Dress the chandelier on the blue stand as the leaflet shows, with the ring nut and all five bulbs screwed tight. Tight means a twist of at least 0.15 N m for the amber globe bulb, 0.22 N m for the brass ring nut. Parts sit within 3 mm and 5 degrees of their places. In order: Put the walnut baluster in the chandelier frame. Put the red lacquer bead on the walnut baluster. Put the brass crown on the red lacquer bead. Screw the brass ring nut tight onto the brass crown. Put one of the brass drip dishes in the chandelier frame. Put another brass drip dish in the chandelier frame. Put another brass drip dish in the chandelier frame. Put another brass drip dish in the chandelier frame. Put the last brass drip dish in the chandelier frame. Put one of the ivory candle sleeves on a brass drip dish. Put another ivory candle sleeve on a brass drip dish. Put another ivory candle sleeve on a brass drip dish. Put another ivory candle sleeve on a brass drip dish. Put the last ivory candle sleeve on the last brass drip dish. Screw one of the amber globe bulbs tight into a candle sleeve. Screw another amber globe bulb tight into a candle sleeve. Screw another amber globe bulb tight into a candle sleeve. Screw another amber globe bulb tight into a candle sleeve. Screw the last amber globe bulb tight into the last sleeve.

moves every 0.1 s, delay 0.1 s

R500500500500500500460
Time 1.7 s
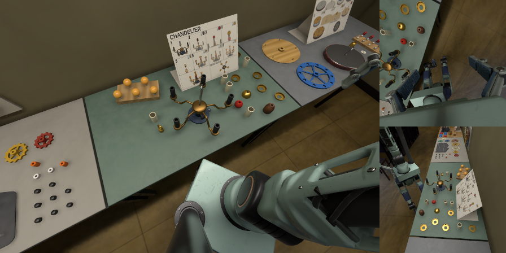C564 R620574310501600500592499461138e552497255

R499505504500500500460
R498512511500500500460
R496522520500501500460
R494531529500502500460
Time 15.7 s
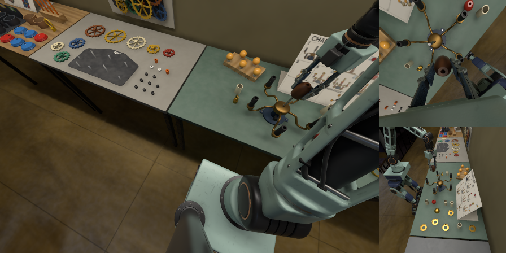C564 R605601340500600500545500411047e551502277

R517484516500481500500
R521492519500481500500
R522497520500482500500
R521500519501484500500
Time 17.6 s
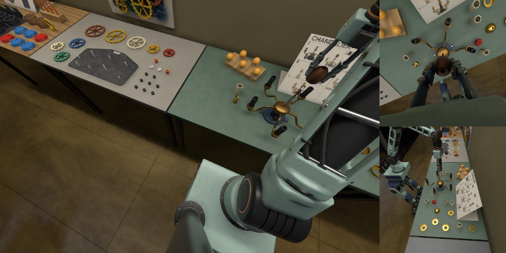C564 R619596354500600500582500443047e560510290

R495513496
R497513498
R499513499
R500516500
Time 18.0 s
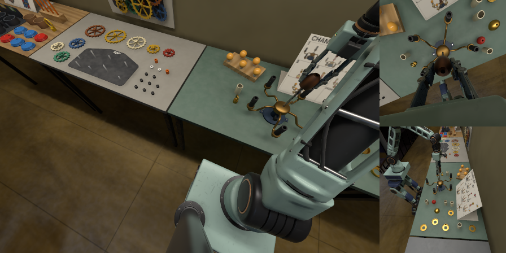C564 R616603352500600500582500443047e559509289

R500520500
R500527500
R500532500
R500534500
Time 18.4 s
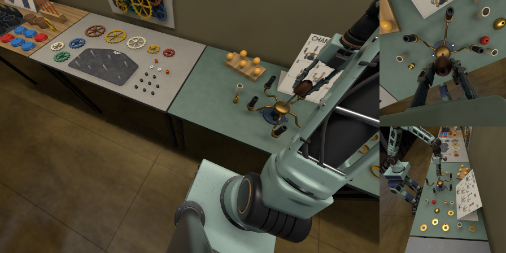C564 R616613352500600500582500443047e560511292

R500533499
R500533499
R501532500
R501530500
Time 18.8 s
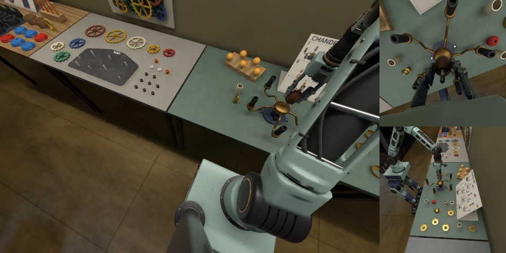C564 R616628352500600500582500443047e563514296

R500525500
R500518499
R500511499e499505506
R500505500e498503505
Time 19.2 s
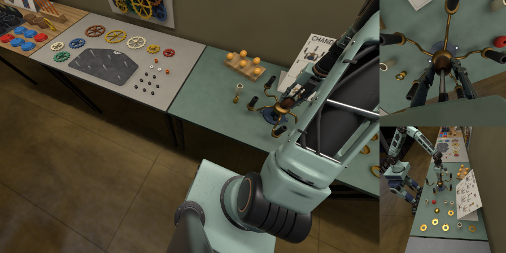C564 R616638352500600500582500443047e565518300

hold
hold
hold
R500503499500500500521
hold
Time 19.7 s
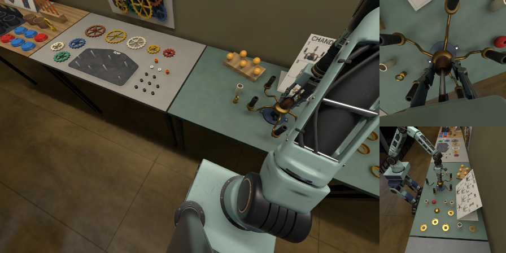C564 R616638352500600500582500443047e564519302

R500502500
hold
hold
hold
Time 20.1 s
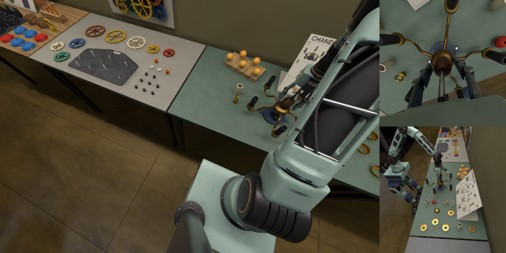C564 R616639352500600500582500443068e564519302

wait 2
R500493500500503500500
R500486500500507500500
R500476500500511500500
R500470500500515500500
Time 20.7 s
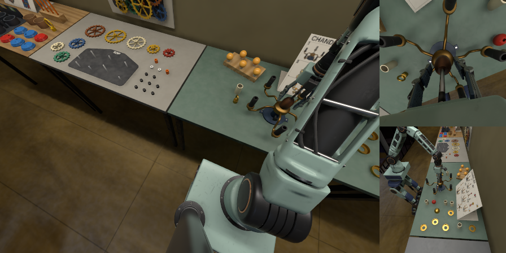C564 R616636352500600500579500439068e563518301

R500465500500517500500
R500464500499518500500
R501463500499518500500
R501463500500518500500
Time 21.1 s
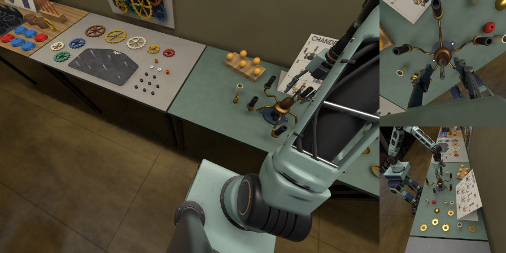C564 R616622352500600500562500422068e559514296

R505465499500518501500
R511468497499518501504
R520479495499517500500
R527489493500516500500
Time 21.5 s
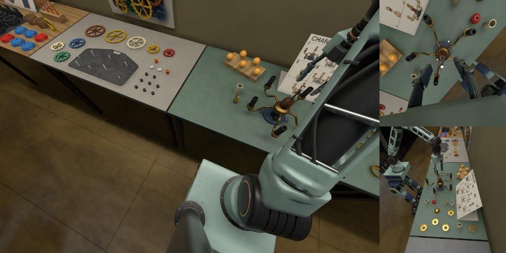C564 R619606351500600500538500408068e558511293

R527499493500515500500
R524505494500512500500
R517507496500509500500
R513506497500507500500
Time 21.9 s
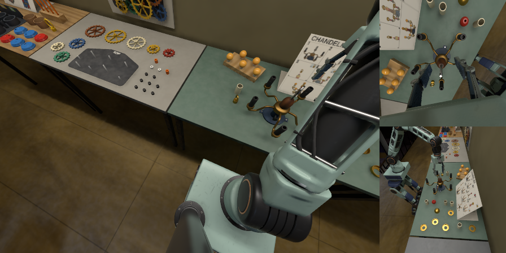C564 R630604349500600500517500401072e562514296

R515507495500508500500
R519510493500511500500
R524514489500515499500
R528516486500517499500
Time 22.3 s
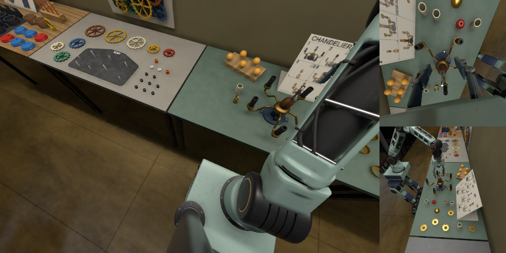C564 R637608347499600500503500400072e567517298

R527517482500518500500
R526517480500518500500
R523516478500517499500e511509504
R519515478500516499500
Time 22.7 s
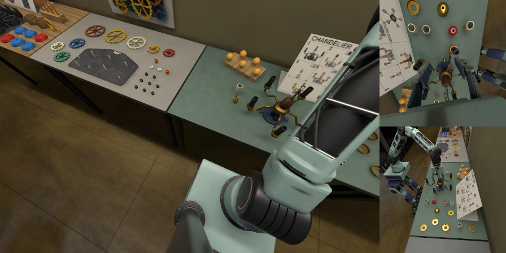C564 R648615339499600500476499403072e574522301

R513512482500513500500
R510509485500510500500
R508507488500508499500
R507507488500507499500
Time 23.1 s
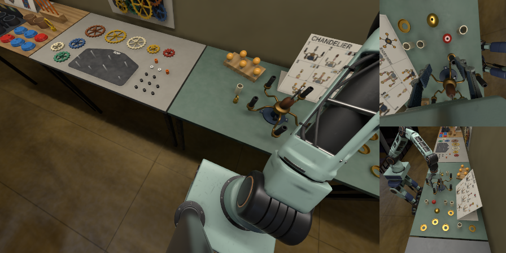C564 R655620331499600500457499410072e577525301

R508512484500510500500
R511517480500514500500
R512524479500517500500
R511528480500518500500
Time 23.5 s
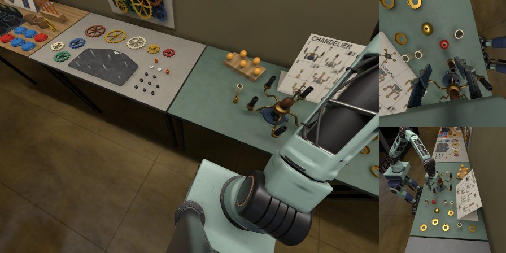C564 R659624326500600500446500416072e580526301

R509532484500518500500
R507533488500518499500
R504531493500516499500
R502526496500514500500
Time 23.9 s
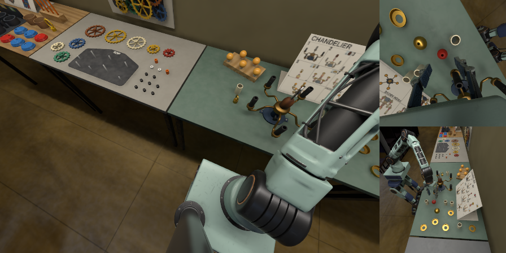C564 R663639318500600500423500436072e585532303

R500519499500510500500
R500513500500506499500
R500506501500503499500
hold
